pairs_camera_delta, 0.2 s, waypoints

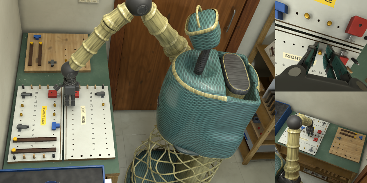R -366 50 1842, -14 68 72, -13 -74 67, 24. Base. Camera 1472, 14 -68 -72

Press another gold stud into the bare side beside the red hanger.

position x=+0 y=-1 z=-1 rotation rx=-0.1 ry=-0.5 rz=+0.0 | base forward=+0 left=+0 turn_left=+0.0
